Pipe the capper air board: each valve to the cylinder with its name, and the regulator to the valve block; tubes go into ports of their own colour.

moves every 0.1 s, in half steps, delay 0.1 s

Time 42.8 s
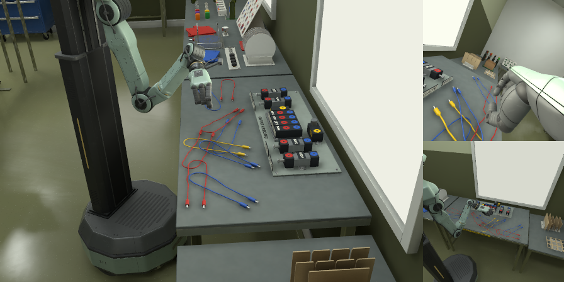C531 R492683619516591462499462407009t522536628i523576630m508553589r486549580e419702687

B500500475
R499500498 B500500469
B500500463
B500500458
B500500453
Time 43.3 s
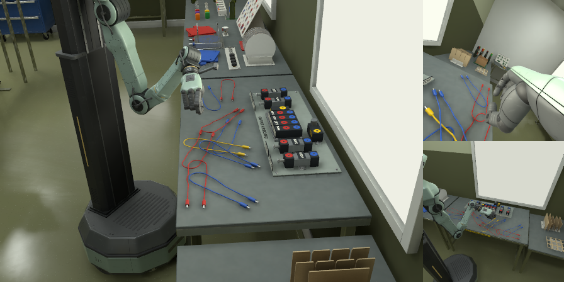C531 R482683607512591461489462408009t522536628i523576630m508553589r486549580e417702683

R499500498 B500500448
B500500444
B500500441
B500500438
B500500436
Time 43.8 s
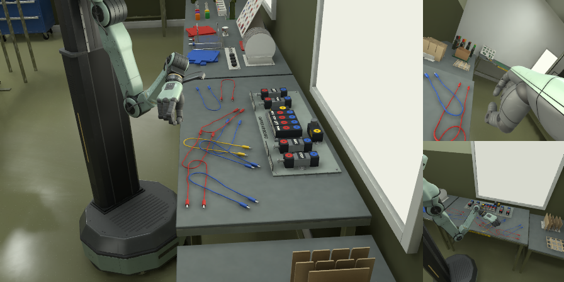C531 R456683585503591459467462413009t522536628i523576630m508553589r486549580e411702674

B500500434
R498498501 B500500433
B500500432
R500500500 B500500432
B500500433
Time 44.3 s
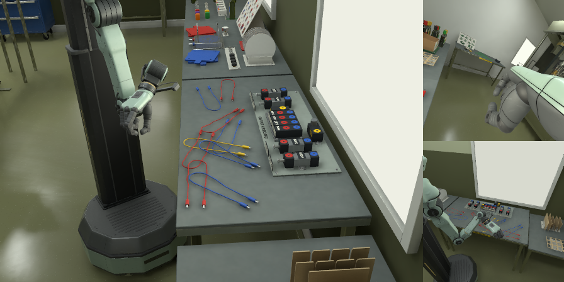C531 R427683571493591460448462423009t522536628i523576630m508553589r486549580e404702668

B500500434
B500500436
B500500439
B500500442
B500500445
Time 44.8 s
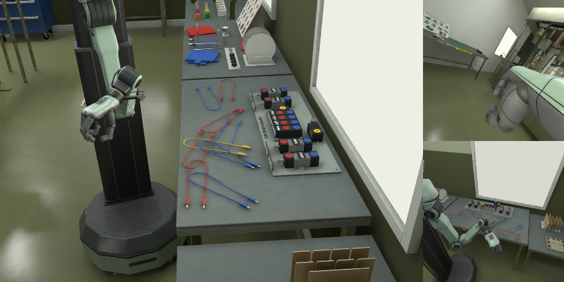C531 R390683562483591463430462440009t522536628i523576630m508553589r486549580e393702663

B500500449
B500500454
B500500459
B500500464
R503500501 B500500470
